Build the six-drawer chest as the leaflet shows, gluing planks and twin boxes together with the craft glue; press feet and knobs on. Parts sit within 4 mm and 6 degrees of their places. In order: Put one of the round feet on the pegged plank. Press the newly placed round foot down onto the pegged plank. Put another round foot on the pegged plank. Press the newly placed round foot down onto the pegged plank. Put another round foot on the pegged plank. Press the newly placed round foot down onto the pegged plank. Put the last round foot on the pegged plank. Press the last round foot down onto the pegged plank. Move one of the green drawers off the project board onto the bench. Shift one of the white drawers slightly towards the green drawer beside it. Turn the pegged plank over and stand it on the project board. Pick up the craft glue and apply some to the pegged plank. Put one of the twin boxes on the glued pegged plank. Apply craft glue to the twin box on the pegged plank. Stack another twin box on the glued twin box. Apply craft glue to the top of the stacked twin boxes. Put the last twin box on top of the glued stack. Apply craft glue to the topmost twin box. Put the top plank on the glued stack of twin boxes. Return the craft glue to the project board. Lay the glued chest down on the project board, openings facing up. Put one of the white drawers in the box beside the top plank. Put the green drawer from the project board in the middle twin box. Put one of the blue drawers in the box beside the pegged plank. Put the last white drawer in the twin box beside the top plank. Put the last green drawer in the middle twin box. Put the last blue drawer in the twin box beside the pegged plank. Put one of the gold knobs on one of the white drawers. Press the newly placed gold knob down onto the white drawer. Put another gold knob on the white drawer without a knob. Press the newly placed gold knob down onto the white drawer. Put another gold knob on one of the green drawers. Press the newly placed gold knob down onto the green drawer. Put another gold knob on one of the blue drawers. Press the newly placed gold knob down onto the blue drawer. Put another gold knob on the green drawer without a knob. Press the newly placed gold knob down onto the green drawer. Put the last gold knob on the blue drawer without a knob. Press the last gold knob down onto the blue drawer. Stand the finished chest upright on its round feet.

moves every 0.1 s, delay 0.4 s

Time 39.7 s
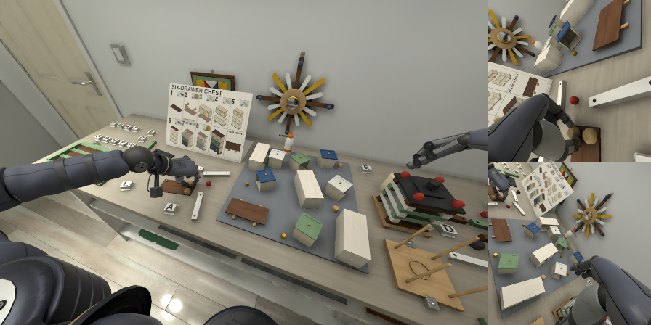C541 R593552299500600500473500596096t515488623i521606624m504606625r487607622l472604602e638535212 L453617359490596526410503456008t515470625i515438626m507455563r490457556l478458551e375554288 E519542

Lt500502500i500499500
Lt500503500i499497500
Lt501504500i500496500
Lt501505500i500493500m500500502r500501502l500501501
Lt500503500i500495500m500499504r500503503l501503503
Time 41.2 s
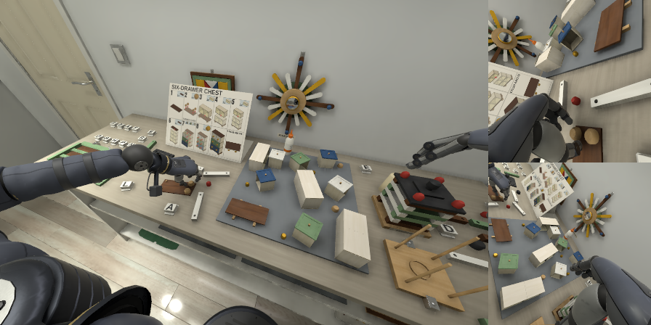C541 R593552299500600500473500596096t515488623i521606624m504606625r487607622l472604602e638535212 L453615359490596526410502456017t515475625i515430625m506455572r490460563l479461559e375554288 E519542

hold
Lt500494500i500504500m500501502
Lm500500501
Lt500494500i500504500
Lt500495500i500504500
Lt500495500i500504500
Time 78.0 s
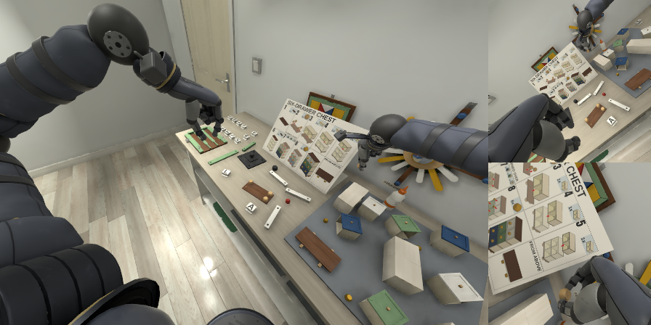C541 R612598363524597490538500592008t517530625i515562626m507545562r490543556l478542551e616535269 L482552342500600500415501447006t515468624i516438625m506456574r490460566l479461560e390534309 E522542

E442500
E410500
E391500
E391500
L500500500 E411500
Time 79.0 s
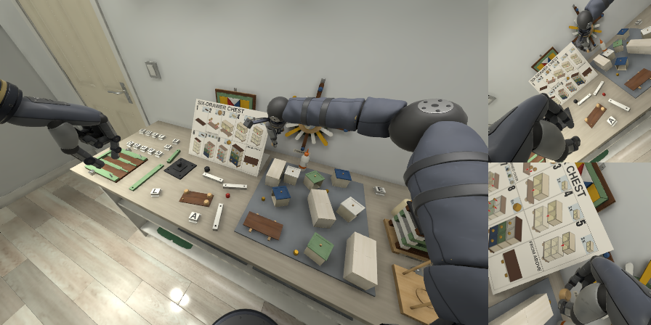C541 R529598400525597503485500599008t516530624i516562626m507545562r490543556l478542551e581535323 L429552316500600501454501411006t515468624i516438625m506456574r490460566l479461560e366534240 E492542

hold
hold
R489503493500495500500
R477508485500490500500t499509498
R463512477500485500500
R454515471500481500500e486503503
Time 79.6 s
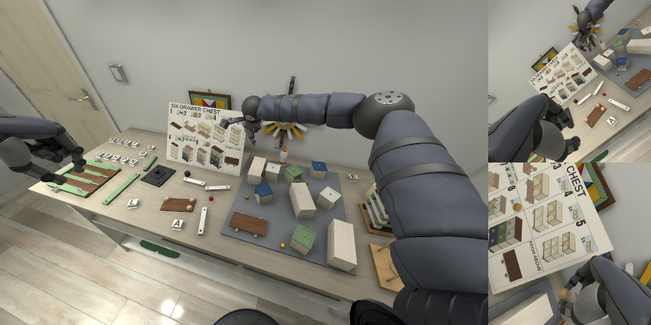C541 R514598402525597506476500597008t516530624i516562626m507545562r490543556l478542551e573535329 L422552309500600501463501407006t515468624i516438625m506456574r490460566l479461560e366534228 E486542

R450516468500479500500e482503503
R450516468500479500500e481506503
R450517468500479500500e477510504
R450517468500479501500e477510503
R450517468500479501500e474510502
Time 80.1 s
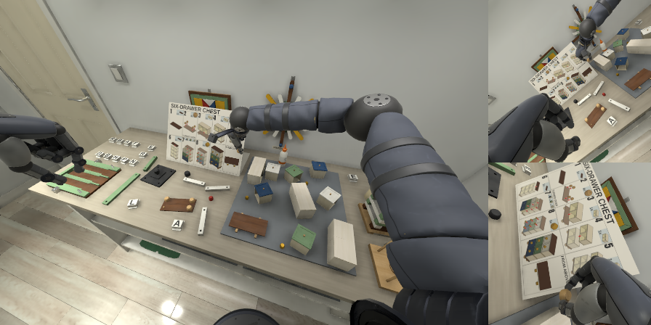C541 R496604392523597512453501588008t515530624i516562626m507545562r490543556l478542551e569536330 L422552308500600501463500407006t515468624i516438625m506456574r490460566l479461560e366534228 E486542

R450517468500478500500e471511501
R449516468500478500500e469513500
R450516468500479500500e468514498
R450516468500479501500t502510498e466513496
R450516468500479501500
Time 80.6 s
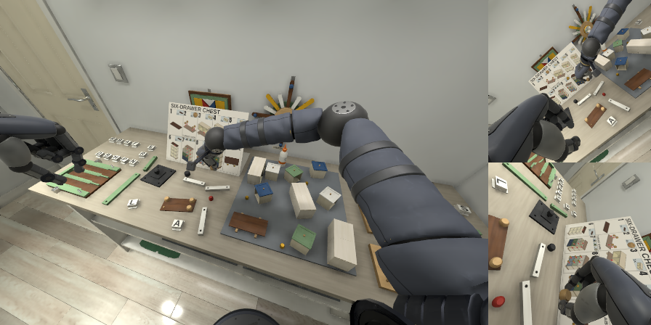C541 R468613375517597520422501563008t515530624i516562626m507545562r490543556l478542551e556541332 L422552308500600501463500407006t515468624i516438625m506456574r490460566l479461560e366534228 E486542

R450517468500479500500
R451517469500479500500e465532490
R458518474500482501500e472540489
R468520480500486501500e478540488
R482521489500492501500e488534489
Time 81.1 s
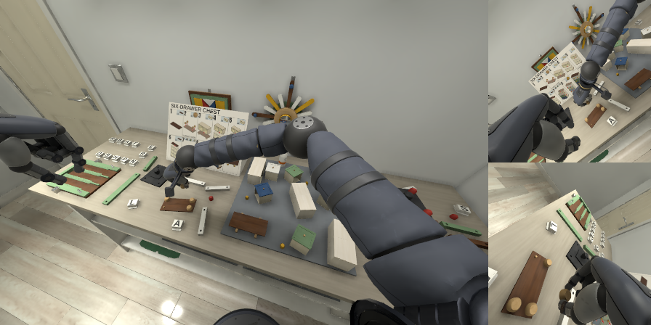C541 R443621360509597525405501531008t515530625i516562626m507545562r489543556l478542551e538548331 L422552308500600501463500407006t515468624i516438625m506456574r490460566l479461560e366534228 E486542

R494522495500496500500e495529492
R499513499
R500504500
hold
hold
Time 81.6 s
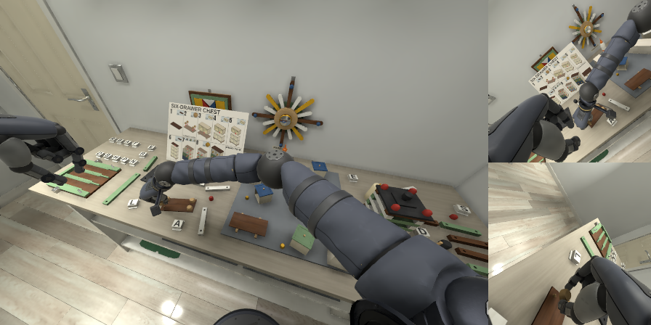C541 R423633347501597525400501502008t516530625i516562626m507545562r489543556l478542551e524567325 L422552308500600501463501407006t515468624i516438625m506456574r490460566l479461560e366534228 E486542

R501503501500500502500
R500507502500500503500e505512499
R500509501e503516497
R500507501500500501500
R500505500
hold
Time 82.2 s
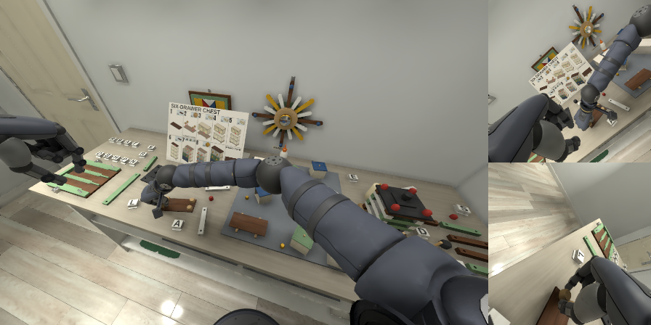C541 R423635348500597526400500501008t516530625i516562626m507545562r490543556l478542551e524571324 L422552309500600501463501407006t515468624i516438625m506456574r490460566l479461560e366534228 E486542

hold
R500501500
Rt501507498i501493498
Rt500502499i500497499
Rt500499500i500501500
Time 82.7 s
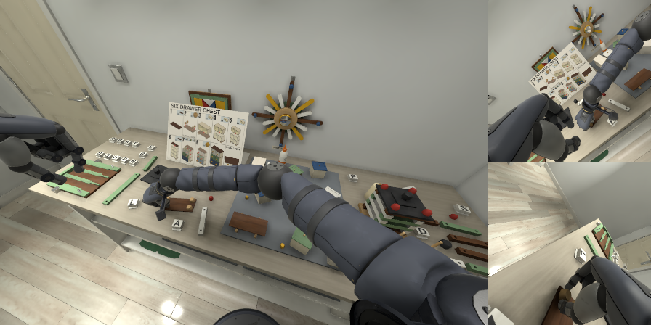C541 R422638348498597526400498501008t516530625i516562626m507545562r489543556l478542551e524575323 L422552309500600501463501407006t515468624i516438625m506456574r490460566l479461560e366534228 E486542

Rt500498500i500502500
Rt500497500i500503500
Rt500496500i499504500
Rt500493500i499506500m500499505r500498504l500498504
Rm500499504r500499503l500499503
Rt500495500i500502499m500499508r500498507l501498506
Rm500500505r500499504l501500503
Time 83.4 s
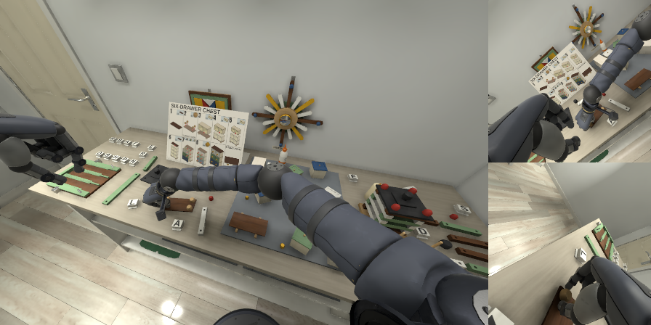C541 R423638348498597526400498501012t515528625i516564626m507545562r489543556l478542551e524575323 L422552308500600501463501407006t515468624i516438625m506456574r490460566l479461560e366534228 E486542

Rm500500503r500500504l500500503
R500496500m500500502r500500502l500500502
R500491500t501500500m500500502r500500502
R500488501t500503500r500500502
R500489501t500504500m500500502l501500501
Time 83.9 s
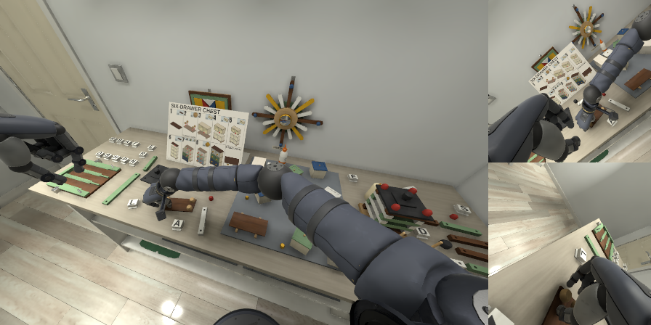C541 R422638348498597526400498501020t515521624i515570626m507543569r490541561l478540556e524575323 L422552309500600501463501407006t515468624i516438625m506456574r490460566l479461560e366534228 E486542

R500493501m500500502r500499501
hold
Rl500499501
Rt500504500i500496500
Rt500505500
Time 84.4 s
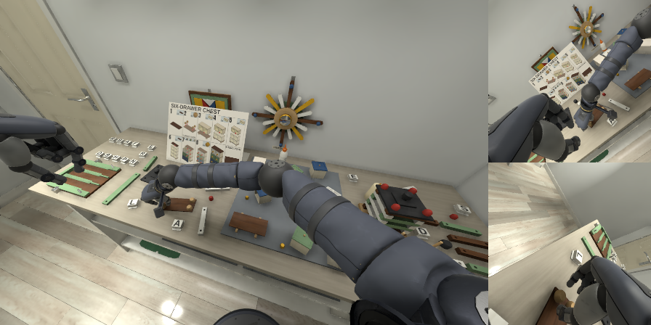C541 R422634348498597526400498501019t515523624i515570625m507543572r490541565l478540559e525573324 L422552309500600501463501407006t515468624i516438625m506456574r490460566l479461560e366534228 E486542

Rt500505500i500496500
Rt500505500i500495500
Rt499504500
Rt500504500i501495500
Rt500505500i501495500
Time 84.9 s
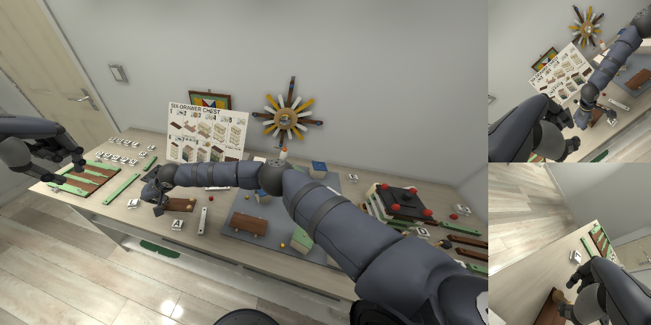C541 R422633348498597526400498501013t515527624i515567625m507543574r490540566l478539560e525573324 L422552308500600501463501407006t515468624i516438625m506456574r490460566l479461560e366534228 E486542

Rt500505500i500495500
Rt500505500i500495500
Rt500505500i501495500
Rt500505500i501495500
Rt500505500i501495500
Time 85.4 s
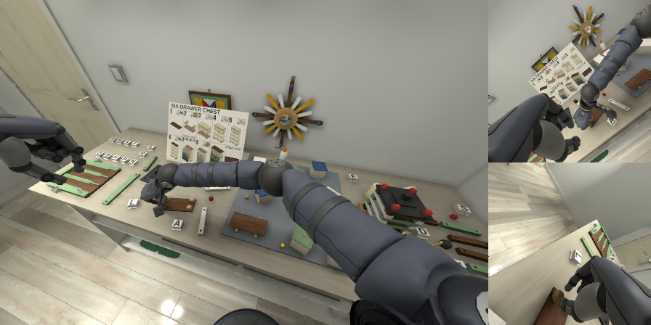C541 R422633348498597526400498501002t515535625i516559625m507543574r490540566l478539560e525573324 L422552308500600501463501407006t515468624i516438625m506456574r490460566l479461560e366534228 E486542

Rt500508497i501491497l501500499
R500502500t502521492i503479491m500500497r500500497l501501498
R500504500t503524489i505476488l501501497
R500506500t502515494i502485494m500500497r500500497
R501507500t501504498i500495498m500500497r500500497l501500497
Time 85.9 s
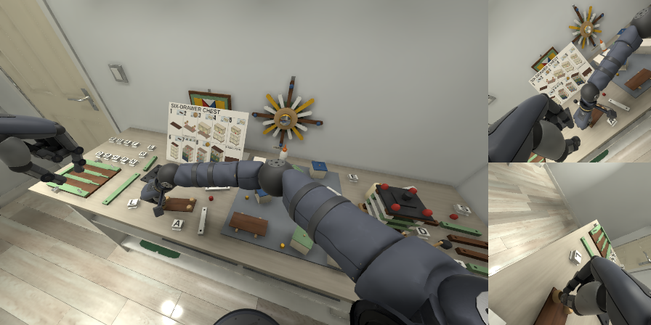C541 R422633348498597526400498501000t515541625i517553626m507543574r490540566l478539560e525573324 L422552308500600501463501407006t515468624i516438625m506456574r490460566l479461560e366534228 E486542

R501509500t502502499i501497499m500500497r500500497
R501511501t503507497i502491497m500500497r500500497l500500498
R501513501t505520491i504478489m500500497r500501498l500501498
R501514501t507531483i507467480
R501515501t507531484i506468481m500501497r500501498l500501498
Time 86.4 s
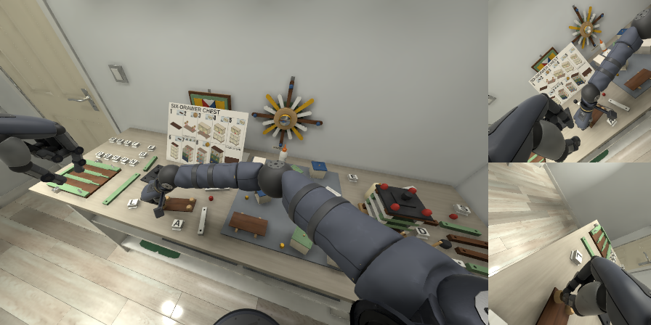C541 R422634348498597526400497501000t512543623i516553626m507543570r490540562l479540556e524574324 L422552309500600501463501407006t515468624i516438625m506456574r490460566l479461560e366534228 E486542

Rt507525489i505473486r500501498
Rt509517493i504480490
Rt508506499i500500501m500499500r500501500
Rt507501501i499505503m500499501r500501501l500500501
Rt506498502i498509504m500499503r500500502l500499502
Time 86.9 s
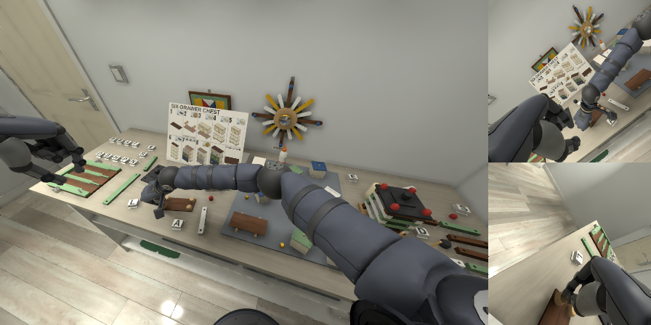C541 R421636348497596526400497501000t509552619i519540620m507544565r490541559l478541553e524575324 L422552309500600501463501407006t515468624i516438625m506456574r490460566l479461560e366534228 E486542

Ri498508504m500499503r500499503l501499503 E498500
Rm500499503r500499503 E481500
Rt507500501m500500503l501500502 E452500
Rt506500501i499508504l500500501 E420500
Ri500507503r500500501l500500501 E400500
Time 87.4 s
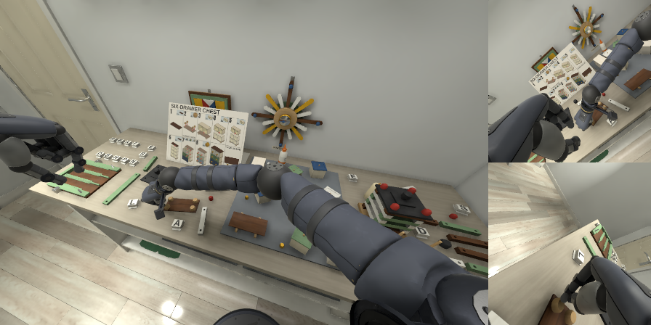C541 R421636348498597526400497501000t508550621i519538619m507544567r490542559l478540554e523575323 L421552309500600501463501407006t515468624i516438625m506456574r490460566l479461560e366534228 E486542

E399500
Rt505504500i501503502m500500502r500500502l500500501 E420500
Ri501505503r500500501
Rm500500501
Rt504495501i500513505m500500501
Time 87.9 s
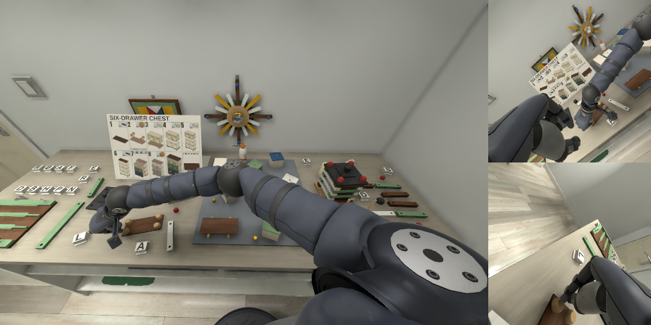C541 R388636315489597524405497468000t508549622i519538620m507544570r490541562l479540556e493575325 L401551278500600501495501400006t515468624i516438625m506456574r490460566l479461560e375534184 E467542

Rt503494502m500499501r500500501l501500501
Rm500499502r500500502l501499502
R501498499m500500502
Rl500500501
hold
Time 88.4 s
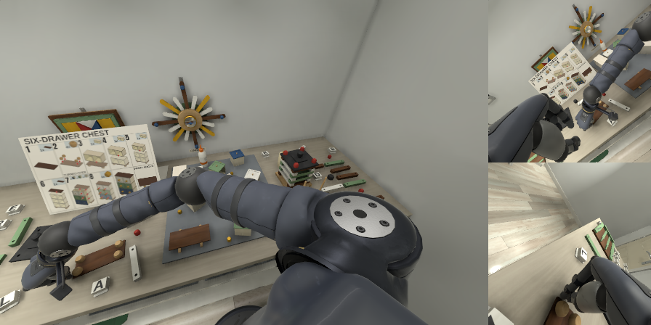C541 R374639289485597521414498449000t509549622i520543623m507544571r490541563l478540557e474576320 L394552255500600500517500401006t515468624i516438625m506456574r490460566l479461560e389534157 E455542

Rt503496501i501506502m500500501r500499501
Rl500500501
hold
hold
hold
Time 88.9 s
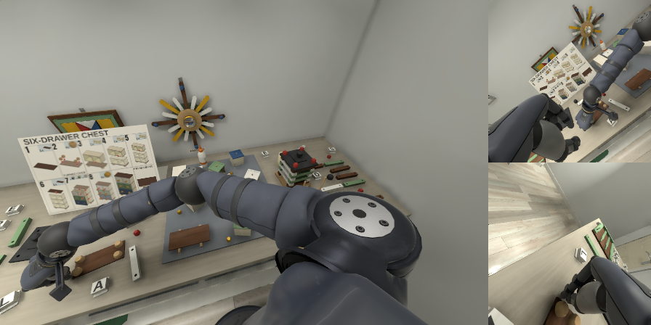C541 R374638289485597521414498448000t508547623i520545624m507544573r490541565l479539559e473576320 L394552254500600500517501401006t515468624i516438625m506456574r490460566l479461560e389534157 E454542

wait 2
R500498500i501506502
R501487500t502496501i501507502
R506475502499501500500t502495501
R522474508496503499500t502487501i500514502
R539479516494505498500t502479501i499524502e530490540
R552486521492506498500t502474501i499528501e541494545
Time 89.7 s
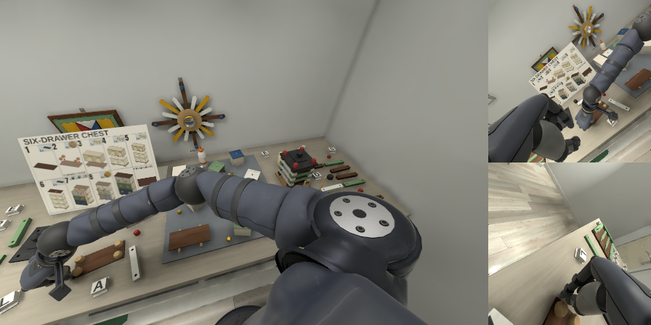C541 R374638289485597521414498448000t509546623i520546624m507544574r490540566l479539560e473576321 L394552254500600500517501401006t515468624i516438625m506456574r490460566l479461560e389534157 E454542

R558491522490507497500t502472501i498529500e549498544
R560494521489508497500t502478500i497522499
R560494521490508497500
R559493522490507496500t502495499i498505499
R559494522490507496500t501498500
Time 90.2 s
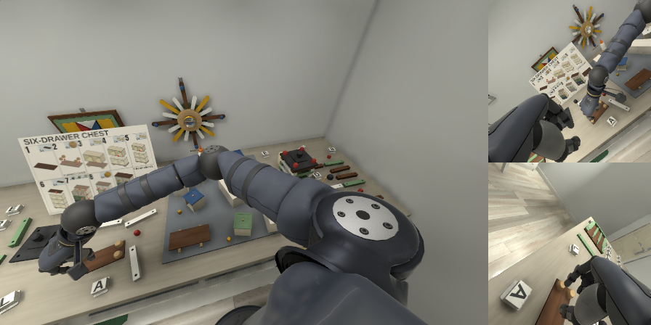C541 R392627295488598512411495456022t511521624i520573627m507544574r490540566l479539560e485571336 L394552254500600501517501401006t515468624i516438625m506456574r490460566l479461560e389534157 E454542

R560494522490507497500i499500500e564494520
R560494522490507497500t501500500i499500500
R560494522490507496500
R560494521490507496500i499500500
R560495521489508497500
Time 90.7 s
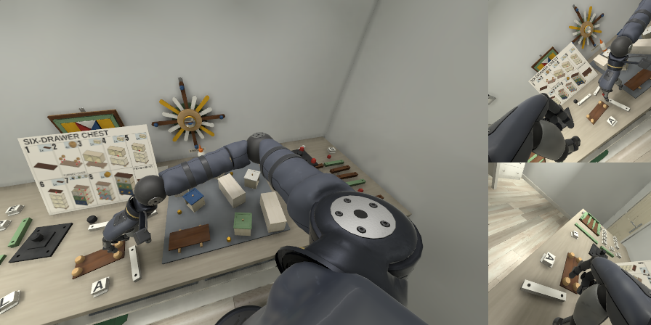C541 R424623305493600495405492470048t514503624i517590625m507544574r490540566l479539560e516572353 L394552254500600501517501401006t515468624i516438625m506456574r490460566l479461560e389534157 E454542

R559494522489508497500
R560494522490507497500
R560494522490507497500
R560494522490507496500
R559494522490507497500
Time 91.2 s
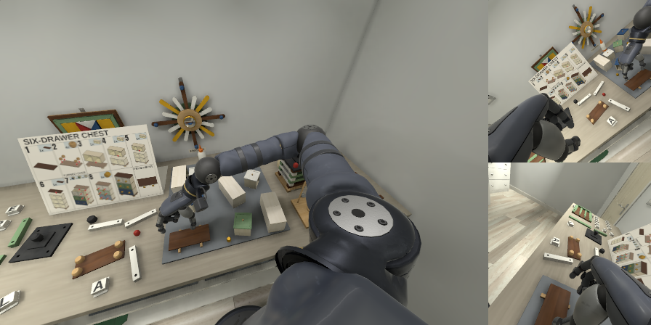C541 R456619316495597478401492485048t515504624i515590626m507544574r490540566l479539560e554567356 L394552254500600501517501401006t515468624i516438625m506456574r490460566l479461560e389534157 E454542

R557494521490507497500
R552495519491506497500
R539496515493504498500
R526498510495503499500
R513500505
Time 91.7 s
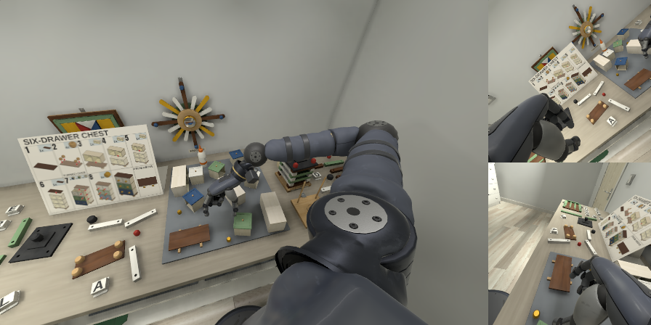C541 R488615327495592461400495500048t515504624i515590626m507544574r490540566l479539560e588557342 L394552254500600500517501401006t515468624i516438625m506456574r490460566l479461560e389534157 E454542

hold
R500500500500500499500
hold
hold
R499510495
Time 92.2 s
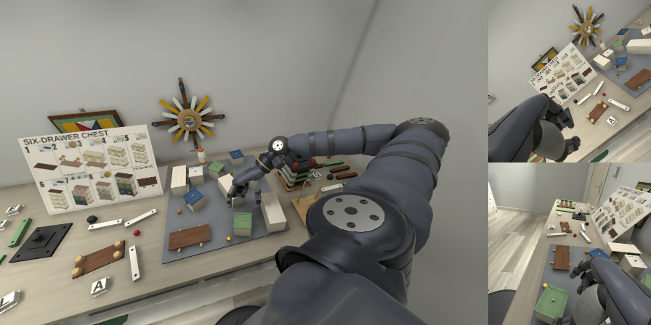C541 R503614332494588453400497507048t515504624i515590626m507544574r490540566l479539560e601549330 L394552254500600500517501401006t515468624i516438625m506456574r490460566l479461560e389534157 E454542

R499519490
R499521489
R499519490
R499516491
R499513492
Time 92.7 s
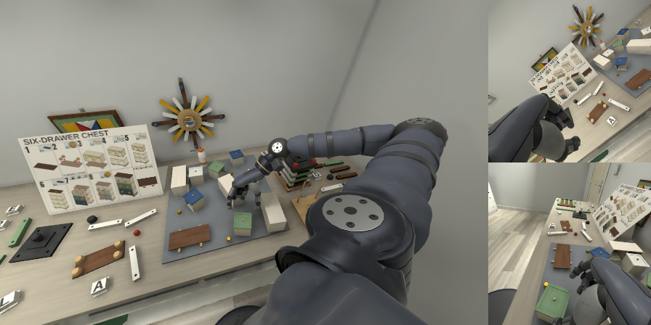C541 R503617330495588453400498507048t515504624i515590626m507544574r490540566l479539560e601550331 L394552254500600500517501401006t515468624i516438625m506456574r490460566l479461560e389534157 E454542

R499508495
R500503498
hold
Rt500506501i500496500
hold
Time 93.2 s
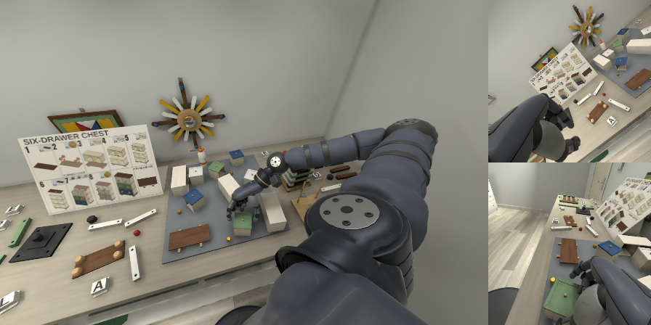C541 R502625325495588453400498507048t515504624i515590626m507544574r490540566l479539560e599551333 L394552254500600500517501401006t515468624i516438625m506456574r490460566l479461560e389534157 E454542

Rt500506500i500496500
Ri500496500
Rt500503500i500496500
Rt500504500i500495500
Rt501500500i500499500
Rt500505500i500495500m500500499r500500499l500500499
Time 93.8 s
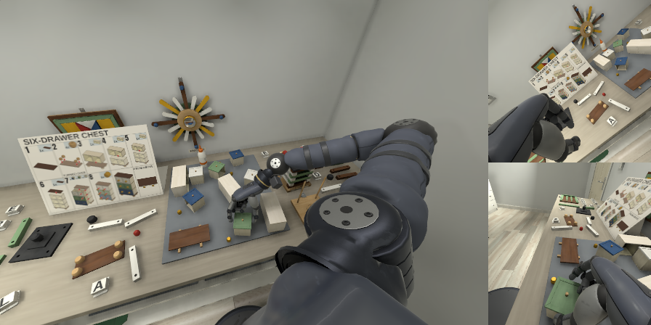C541 R502626325495588453400498507041t515509625i515586626m507544574r490540566l479539560e599551333 L394552254500600500517501401006t515468624i516438625m506456574r490460566l479461560e389534157 E454542

R500500500500499500500t501510499i501490499m500500497r500500497l500500497
Rt501513499i501487499l501500497
Ri501488499m500500497r500500497
Rt501514499i501487499m500500497r500500497l501501498
Rt500514499m500500497l500500498
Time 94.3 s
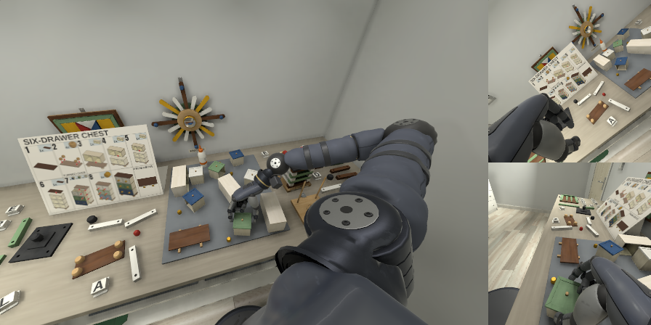C541 R502626325495588453400498507038t515511624i515583626m507544574r490540566l479539560e599551333 L394552254500600500517501401006t515468624i516438625m506456574r490460566l479461560e389534157 E454542

Rm500500497r500500497l500500498
Rm500500497r500500497l500500498
E502500
Rm500500497r500501498l500501498 E518500
E545500
E569500
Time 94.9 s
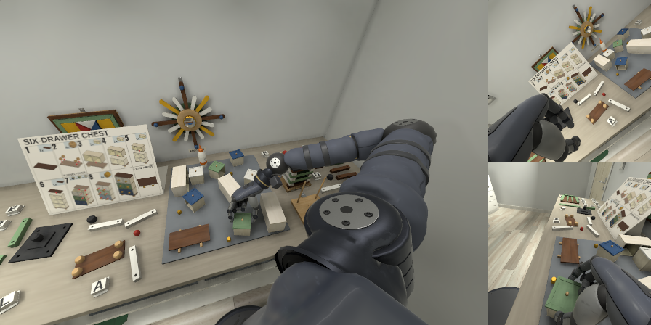C541 R502626325496588453400498506036t515512625i515582625m507544568r491540560l479540555e599551333 L394552254500600500517501401006t515468624i516438625m506456574r490460566l479461560e389534157 E454542

Rm500501498r499501498l500501498 E576500
E558500
hold
Rr500502499
hold
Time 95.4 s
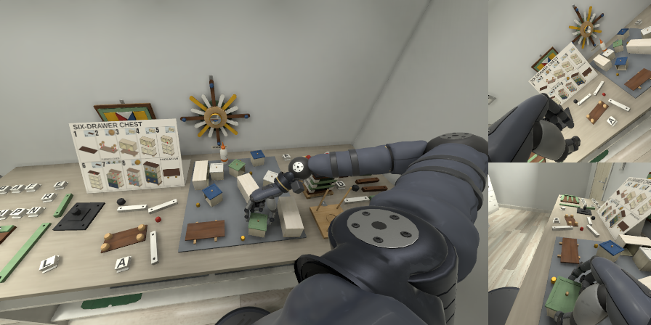C541 R516626324489588454402498520036t515512625i515582625m507544564r491540558l479541552e612551318 L398552270500600501503501400006t515468624i516438625m506456574r490460566l479461560e379534174 E463542

hold
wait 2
R495488501
R487477504
R470478510
R452486516500499500500
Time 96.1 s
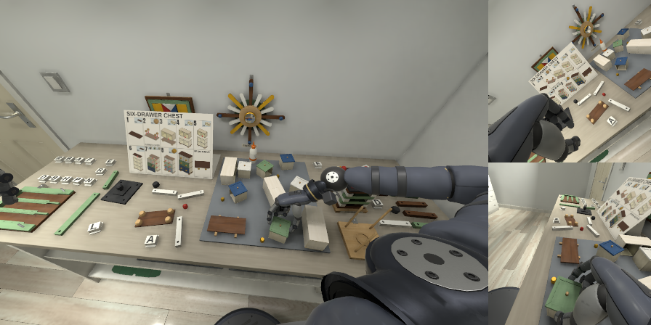C541 R534626320480588457408498540036t515512625i515582625m507545563r490543556l478541551e627551294 L408552290500600501482501402006t515468624i516438625m506456574r490460566l479461560e370534200 E474542

R442491521e466522552
R438493523500499500500e459518553
R438493522
R438493519500499500500
R438493520
